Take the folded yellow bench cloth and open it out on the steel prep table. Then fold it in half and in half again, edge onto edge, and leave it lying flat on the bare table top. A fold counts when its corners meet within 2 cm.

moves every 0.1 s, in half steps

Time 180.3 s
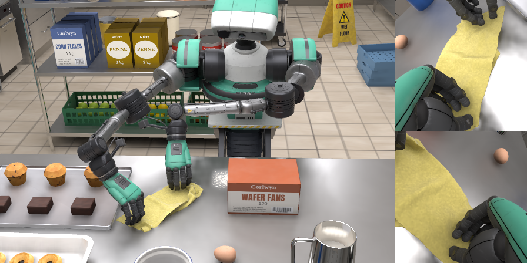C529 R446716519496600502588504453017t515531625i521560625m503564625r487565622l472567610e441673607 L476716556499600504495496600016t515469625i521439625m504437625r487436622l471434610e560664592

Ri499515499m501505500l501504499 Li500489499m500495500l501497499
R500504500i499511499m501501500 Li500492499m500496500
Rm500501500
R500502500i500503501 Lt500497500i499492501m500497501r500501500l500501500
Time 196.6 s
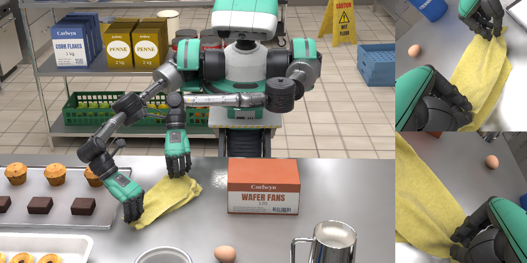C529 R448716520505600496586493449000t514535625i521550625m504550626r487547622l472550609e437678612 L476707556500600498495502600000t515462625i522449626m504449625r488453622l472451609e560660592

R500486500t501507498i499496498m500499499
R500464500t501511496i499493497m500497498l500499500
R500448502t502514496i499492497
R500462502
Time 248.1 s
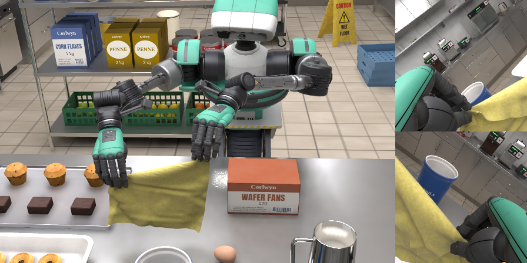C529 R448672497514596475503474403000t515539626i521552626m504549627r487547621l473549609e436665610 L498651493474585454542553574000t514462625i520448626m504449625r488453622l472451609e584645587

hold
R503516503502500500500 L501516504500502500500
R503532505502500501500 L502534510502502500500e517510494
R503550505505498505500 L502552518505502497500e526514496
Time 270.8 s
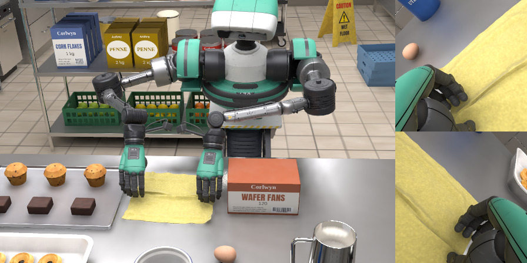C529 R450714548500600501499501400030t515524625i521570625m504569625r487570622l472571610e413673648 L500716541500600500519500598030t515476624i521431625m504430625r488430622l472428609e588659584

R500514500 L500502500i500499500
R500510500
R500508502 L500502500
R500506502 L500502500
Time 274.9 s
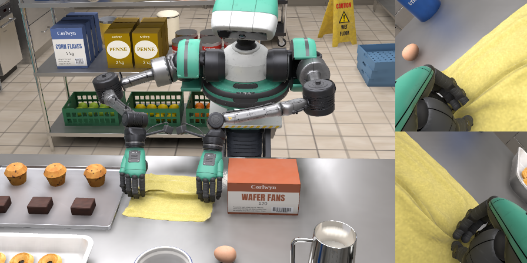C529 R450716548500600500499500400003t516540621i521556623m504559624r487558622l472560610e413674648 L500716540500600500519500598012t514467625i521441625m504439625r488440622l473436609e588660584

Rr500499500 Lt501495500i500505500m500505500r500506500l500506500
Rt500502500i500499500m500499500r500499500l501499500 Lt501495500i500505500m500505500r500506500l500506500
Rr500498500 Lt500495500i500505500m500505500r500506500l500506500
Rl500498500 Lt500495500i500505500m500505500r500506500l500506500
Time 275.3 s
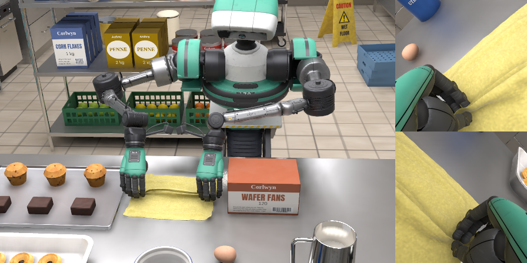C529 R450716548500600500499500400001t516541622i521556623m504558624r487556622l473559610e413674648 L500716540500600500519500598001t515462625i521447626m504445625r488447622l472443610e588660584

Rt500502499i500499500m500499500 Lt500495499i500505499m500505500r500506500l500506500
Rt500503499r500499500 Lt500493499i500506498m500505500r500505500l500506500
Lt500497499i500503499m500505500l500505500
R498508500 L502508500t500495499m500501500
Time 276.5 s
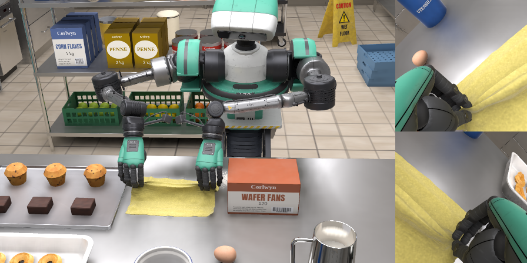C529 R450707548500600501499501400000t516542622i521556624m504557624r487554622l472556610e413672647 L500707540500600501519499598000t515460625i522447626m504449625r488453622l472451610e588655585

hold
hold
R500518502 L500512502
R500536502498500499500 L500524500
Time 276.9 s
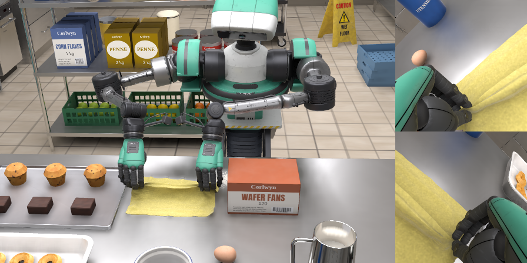C529 R450710548500600501499501400000t516542622i521556624m504557624r487554622l472556610e413672647 L500709540500600501519499598000t515460625i522447626m504449625r488453622l472451610e588655584

R500538502 L500526500
R498524500 L500518500
R498512500 L500510502
hold
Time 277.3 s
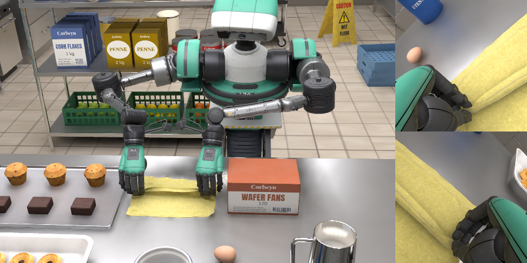C529 R450714548501600500499500400000t516542622i521556624m504557624r487554622l472556610e413673649 L500712540500600501519499598000t515460625i522447626m504449625r488453622l472451610e588657584

hold
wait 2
R502500500t500501500i500499500m500501501r500501500l500501500
R502500500499500502500t500494501i500505500m500506501r500507500l500507500
Rt499485502i500512501m500511501r500512500l500509500
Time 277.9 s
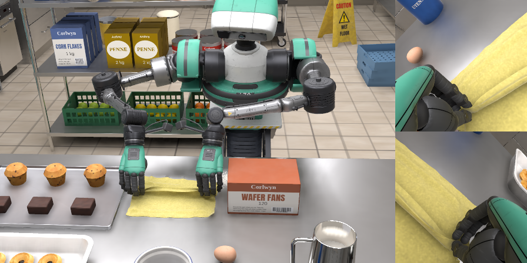C529 R450714547500600499499499400004t516539622i521558624m504560625r487557622l472560610e413673649 L500712540500600500519500598000t515460625i522447626m504449625r488453622l472451610e588657584

Rt499483503i500514501m500512501r500515500l500512500
Ri500510501r500510500
Rr500506500l501507500
hold
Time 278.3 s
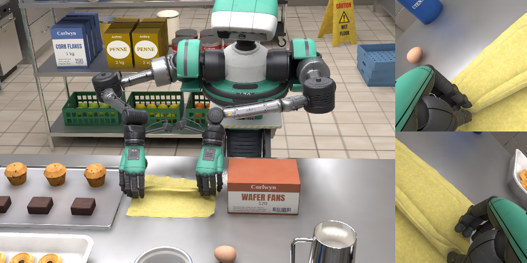C529 R450714547499600499499499400030t515525625i521570625m504570625r487570622l472570610e413673649 L500712540500600500519500598000t515460625i522447626m504449625r488453622l472451610e588657584

Rt500499500
hold
R500504500
R500508500
R500510502
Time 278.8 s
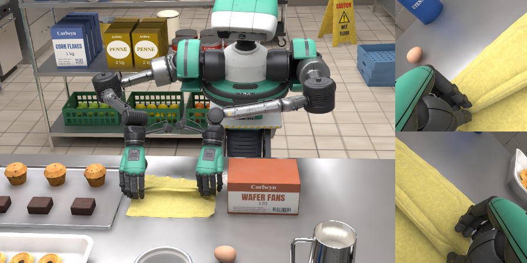C529 R450715547499600499499499400031t515524625i521570625m504570625r487571622l473572610e413673649 L500712540500600500519500598000t515460625i522447626m504449625r488453622l472451610e588657584

R500510502
R500508500
R500508500
hold
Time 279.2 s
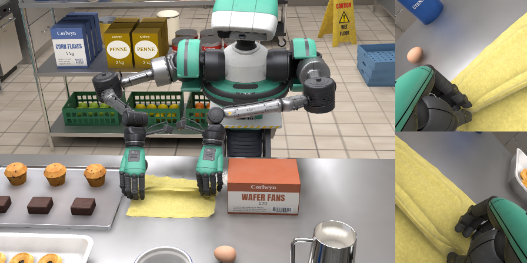C529 R450716547499600499499499400031t515524624i521570625m504570625r487571622l473572610e413673649 L500712540500600500519500598000t515460625i522447626m504449625r488453622l472451610e588657584

hold
R500494500t501499500
R500482502
R500480510
R501490520
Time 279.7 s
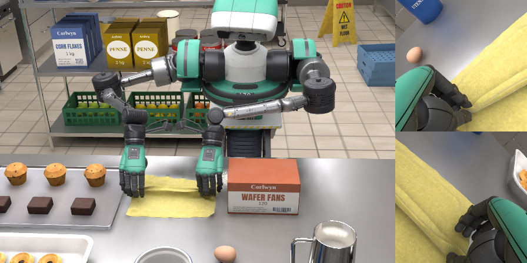C529 R450714548499600499499499400032t515523624i521570625m504570625r487571622l473572610e413672649 L500712540500600501519499598000t515460625i522447626m504449625r488453622l472451610e588657584

R502502518
R501510506
R501508496
R499504488
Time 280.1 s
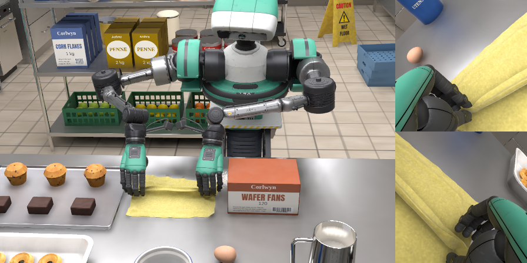C529 R450715550500600499499499400032t515523624i521570625m504570625r487571622l473572610e412672651 L500712540500600500519500598000t515460625i522447626m504449625r488453622l472451610e588657584

R499500486
R499500486
R500504492
R500510498
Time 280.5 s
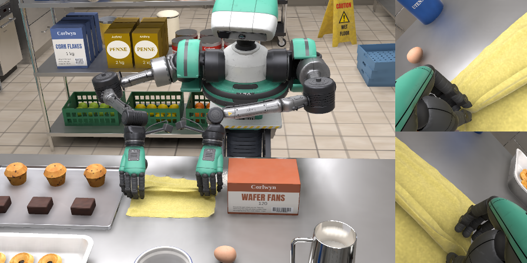C529 R450715547499600499499499400032t515523624i521570625m504570625r487571622l473572610e413673648 L500712540500600500519500598000t515460625i522447626m504449625r488453622l472451610e588657584

R500510500
R500508500
Rt499501500
hold
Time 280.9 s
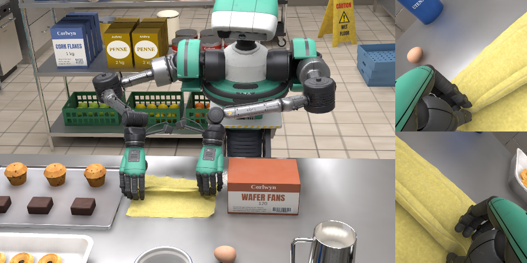C529 R450716547499600499499499400032t515523624i521570625m504570625r487571622l473572610e413673648 L500712540500600500519500598000t515460625i522447626m504449625r488453622l472451610e588657584

hold
R500510500502500500500t500505500i500496500m500495500r500495500l500496500
R500510500504500499500
Ri500496500m500495500r500495500l500496500
R500512502t500505500i500496500m500495500r500495500l500495500
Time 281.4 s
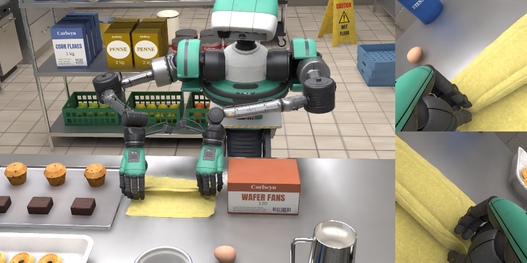C529 R450716547500600500499500400024t515527624i521566625m504565625r487566622l473568610e413674648 L500712540500600500519500598000t515460625i522447626m504449625r488453622l472451610e588657584

R499512502500500500500t500504500i500496500m500495500r500495500l500495500
Rt500504500i500496500m500495500r500495500l500494500
R500512502500500500500t500504500i500496500m500495500r500495500l500494500
Rt500505500i500496500m500495500r500495500l500494500
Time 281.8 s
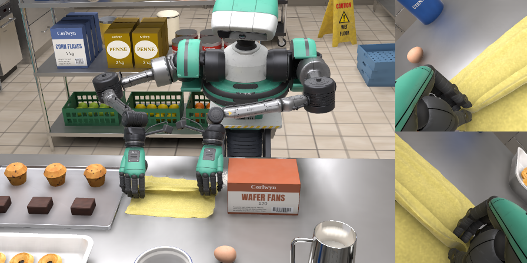C529 R450716547500600500499500400016t515530624i521562625m504559625r487560622l473561610e413674648 L500712540500600500519500598000t515460625i522447626m504449625r488453622l472451610e588657584

Ri500496500m500495500r500495500l500494500
Rt501506500i500496500m500495500r500495500l500494499
R498510499t501506500i500496500m500495500r500495500l500494499
R498506499t501507500i500496500m500495500r500494500l500494500
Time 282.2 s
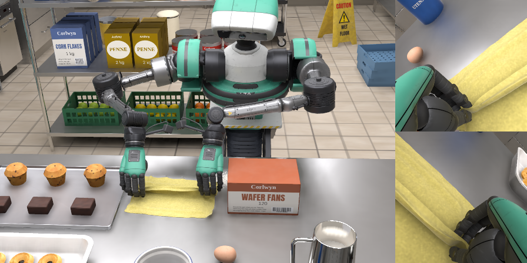C529 R450716548500600500499500400006t515534625i521557625m504553625r487554622l472554609e413674648 L500712540500600500519500598000t515460625i522447626m504449625r488453622l472451610e588657584

R500502498t500507499i500496500m500495500r500494500
R500496500t500507499i500495500m500495500r500495500l500497500
R500486500498500500500t500506500i500495500 L500496500
R500474500i500494499 L500490500
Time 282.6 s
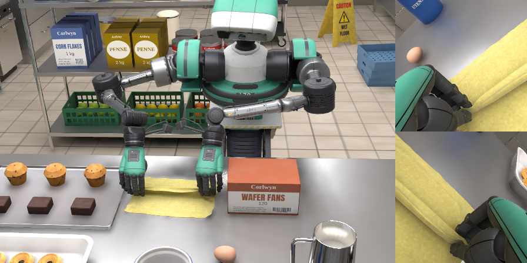C529 R450715547500600500499500400000t515538625i521553626m504549626r487548622l472549609e413673648 L500712540500600501519499598000t515460625i522447626m504449625r488453622l472451610e588657584

R500458500i500493498 L500476500
R500452502t500509497i500495498m500496498 L500466502e500480502
R500466502t501513495i499493497m500494497 L500476502e500482502
R500488500t501517494i499492497
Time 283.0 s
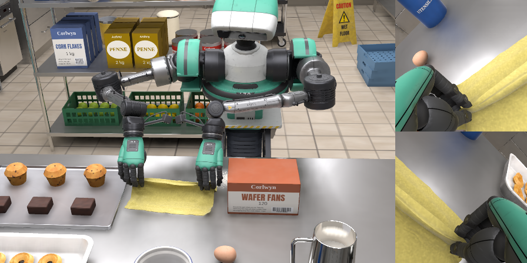C529 R450707547500600499499499400000t515538626i522552626m504549627r487547622l472549609e413672648 L500707540500600500519500598000t515460625i522447626m504449625r488453622l472451610e588654585

Rm501494497 L500500500
hold
hold
R501482496498498500500 L502482500498500500500
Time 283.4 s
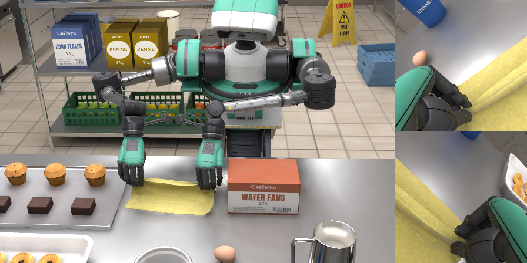C529 R450707547500600499499499400000t515539625i521552626m504549626r487547622l472549609e413672648 L500706540500600501519499598000t515460625i522447626m504449625r488453622l472451610e588654585

R501462489496496499500 L501462496494500501500
R502442481492494500500 L502442491490498500500
R500436473490494500500 L502434485488498501500
R497438462484494500500 L500440473483500504500
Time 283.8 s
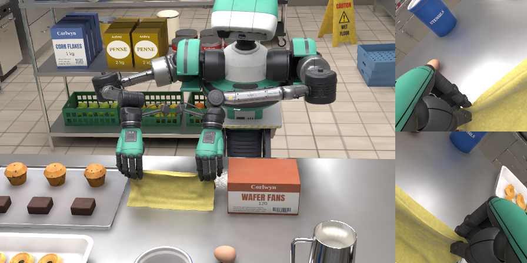C529 R450696543500600494503494400000t515539625i521552626m504549626r487547622l472549609e414671645 L500696538499600494518506598000t515460625i522447626m504449625r488453622l472451610e589650585

R499452453477496497500 L498454457477500506500e503478503
R498466441473498498500e506500482 L499468445472500505500
R498476433471500499500e508506482 L496476435470500505500
R497478429467500498500 L495482431470500505500
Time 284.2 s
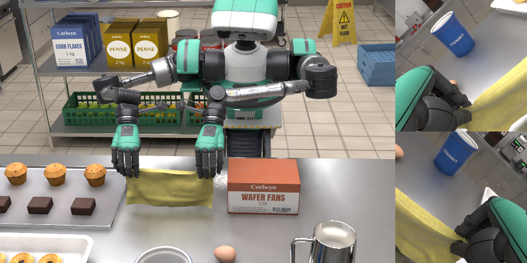C529 R449688530501597476505476403000t515539625i521552626m504549626r487547622l472549609e415672640 L500687526496597475518525595000t515460625i522447626m504449625r488453622l472451610e589647586

R497482431468500497500 L496484433470500505500
R496486443475500498500 L497488445475500506500
R498490459480500501500 L499490461483500504500
R499494480488500501500 L499494480490500502500
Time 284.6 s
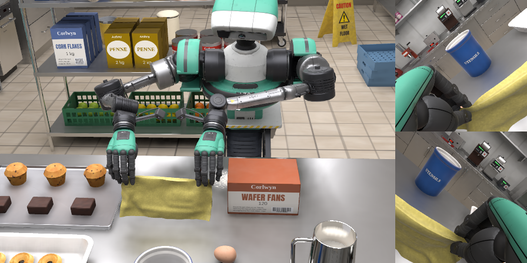C529 R448684517502591458504458409000t515539625i521552626m504549626r487547622l472549609e418675636 L499684514493591459517542589000t515460625i522447626m504449625r488453622l472451610e587648586

hold
hold
hold
hold
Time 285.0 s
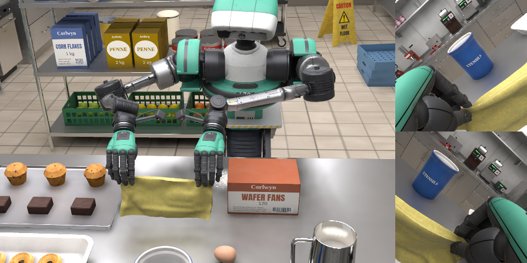C529 R448684517502590456504456410000t515539625i521552626m504549626r487547622l472549609e418675636 L499684513492590457517543589000t515460625i522447626m504449625r488453622l472451610e587649585

hold
hold
hold
hold
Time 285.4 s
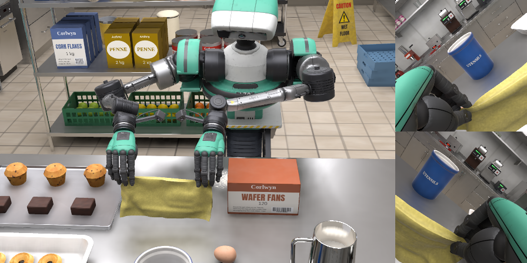C529 R448684517502590456504456410000t515539625i521552626m504549626r487547622l472549609e418675636 L499684513492590457517543589000t515460625i522447626m504449625r488453622l472451610e587649585

hold
hold
hold
R500518502494500499500 L501516504494500501500
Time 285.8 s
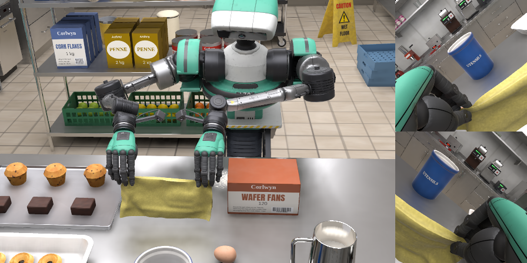C529 R448684517502590456504456410000t515539625i521552626m504549626r487547622l472549609e418675636 L499684513492590457517543589000t515460625i522447626m504449625r488453622l472451610e587649585

R501538506487498499500 L502536508486500503500
R501552522479498499500 L506554523479500505500e515524494
R502554541475498498500 L506556542474498504500e516522496
R503550561472498496500 L507548560472498505500e514522497
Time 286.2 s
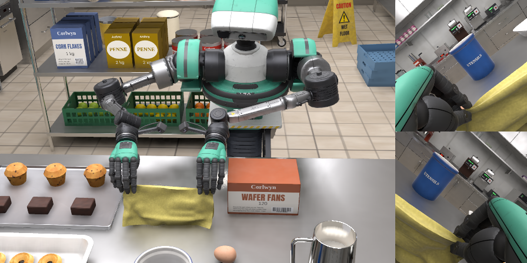C529 R448694520503583445505445417000t515539625i521552626m504549626r487547622l472549609e415677646 L500694517490583445515556582000t515460625i522447626m504449625r488453622l472451610e590653585

R503540571472500496500 L505540569474500504500e510522498
R505536569477500497500 L506536566479500505500e506522499
R505536561481500498500 L507536560483500504500e496522499
R502538559485500498500 L506540558484500502500e492524500
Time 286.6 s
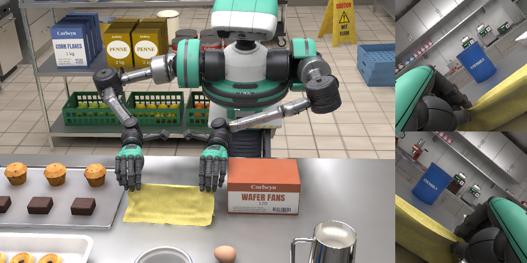C529 R449701534504572431505431428000t515539625i521552626m504549626r487547622l472549609e411673661 L501701530487572432512570571000t515460625i522447626m504449625r488453622l472451610e591658584

R503540563487500497500 L505542563488500501500e492526500
R507534570491500498500 L505534569492500500500e488522501
R510528574494498499500e502400501 L506528573e488518501
R506516566 L506518565498500500500e488512501
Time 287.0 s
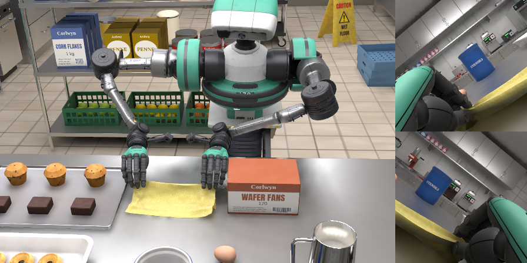C529 R451709548505567426505426433000t515539625i521552626m504549626r487547622l472549609e410655664 L501709544487567427512574566000t515460625i522447626m504449625r488453622l472451610e589662584

R500510551500502498500 L504512550
R497506532 L501506531
L501504512
R499500502500500500500
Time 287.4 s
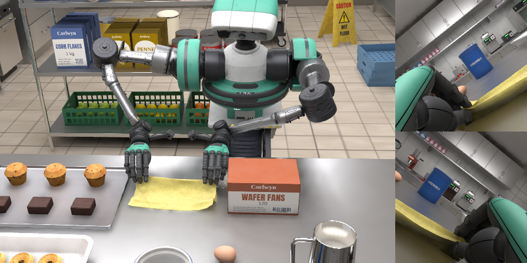C529 R452710556505567426504426433000t515539625i521552626m504549626r487547622l472549609e411647665 L502710552486566427512575565000t515460625i522447626m504449625r488453622l472451610e588664584

hold
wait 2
Rt501515495m500495497 L500498500t501486495
Rt501508497i499498499m500501499r500505500l499505501 Lt501493497i499503498m500498499r499495500l499495500
Rt500495499i500511501m500511499r500510500l499512501 Lt500506499i499492500m500489500r500487500l499487500
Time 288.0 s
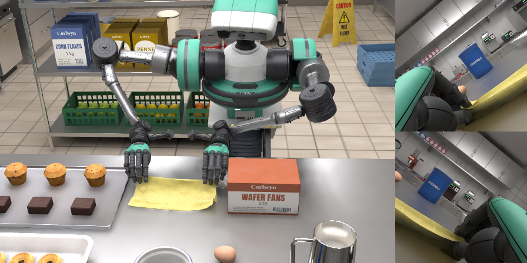C529 R452710556505567426504426433000t515539625i521553626m504550626r487549622l472551610e411647665 L502710552486567427512575566000t515460625i522447626m504448625r487450622l472449610e588664584

Rt500488499i500515501m501514500r500522502l500518500 Lt500513499i499486500m500487499r500483501l500481500
Rt500485499i500518500m501514499r500516501 Lt500515500i499485499m500486500r501489500l501484500
Rt500489500i500508499m500510500r500510499l501508499 Lt500511500i500491499r500491499l502492499
Rt500496500l501505500 Lt500504500m500496501r500495499l501496499
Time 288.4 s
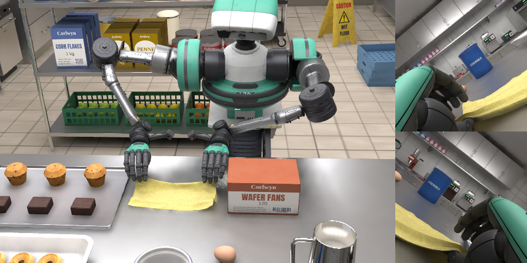C529 R452710556505567426504426433026t515526624i521569626m504566625r487567622l472567609e411647665 L502710552486567427512575566026t515474624i521432625m504433625r488435622l473432609e588664584

hold
Rl500502500
Lr500499500
hold
R499500502 L500500502
R499498506 L502498508
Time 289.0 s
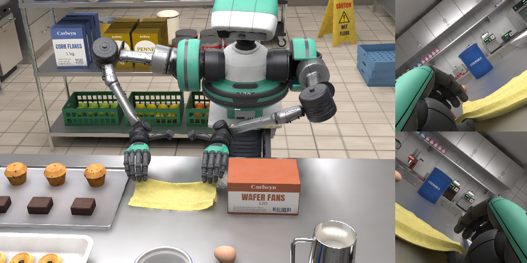C529 R451710556505567426504426433027t515526624i521568626m504567625r487567621l472570609e411647665 L502710552486567427512575566026t515474624i521432625m504433626r487432622l473430609e588664584

R498496519 L505496519
R498494533 L506494532
R498492542504500501500 L508490541504500499500e498498500
R498486542510500500500 L509486543510500498500e500490500
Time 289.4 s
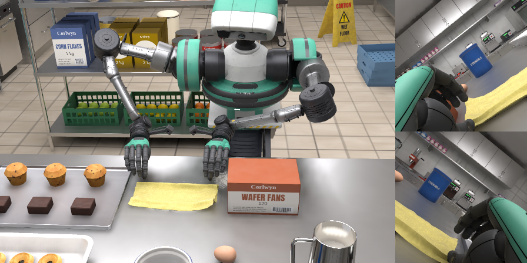C529 R451709563505568427504427432026t515526624i521568626m504567625r487567621l472570609e413639666 L503709559487568428512573567026t515474624i521432625m504433626r487432622l473430609e588664584

R498474533516500500500 L506474533516500496500
R499462521523500503500 L503462522521500495500
R500444508528500504500e550416537 L502444508528498495500
R500436500528500504500e549432548 L502434500528498495500
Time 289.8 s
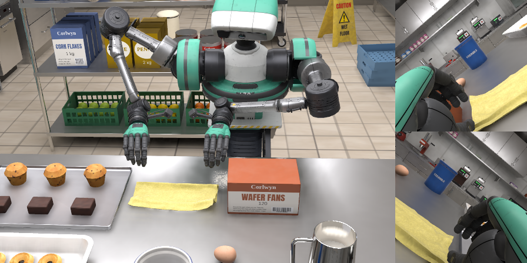C529 R451700567504580440505440420026t515526624i521568626m504567625r487567621l472570609e422621671 L504700563490580441514560579026t515474624i521432625m504433626r487432622l473430609e591660584

R500456500519500502500 L500454500518500498500
hold
hold
hold
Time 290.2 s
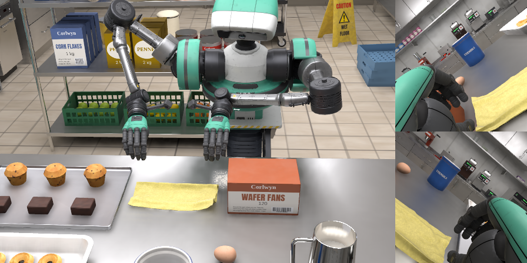C529 R451697567503583445505445417026t515526624i521568626m504567625r487567621l472570609e426616675 L504697563490583445514556582026t515474624i521432625m504433626r487432622l473430609e593658584

hold
hold
R502498500
R502498500
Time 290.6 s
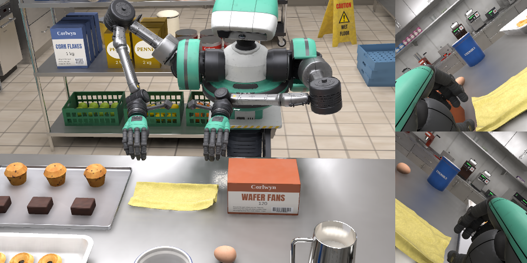C529 R451696567503583444505444417026t515526624i521568626m504567625r487567621l472570609e426616674 L504697563490583445514556582026t515474624i521432625m504433626r487432622l473430609e593658584

R500498500
hold
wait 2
Re489518513
Re476540527
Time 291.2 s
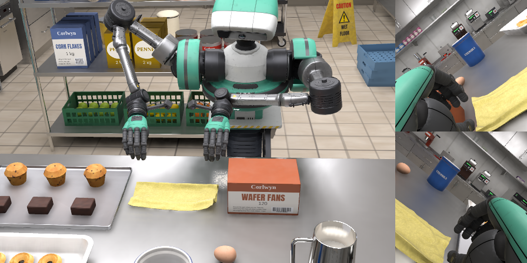C529 R451696567503583444505444417026t515526624i521568626m504567625r487567621l472570609e425617676 L504697563490583445514556582026t515474624i521432625m504433626r487432622l473430609e593658584

Re469554532
Re473554531
Re478552526
R502500500e481550523
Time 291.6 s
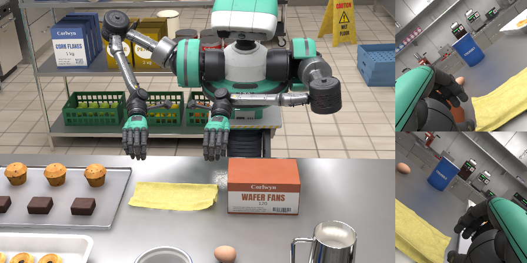C529 R451696568504583444505444417026t515526624i521568626m504567625r487567621l472570609e420628682 L504697564490583445514556582026t515474624i521432625m504433626r487432622l473430609e593658584

Re484548520
R502500500e486548518
Re488546517
Re491544515
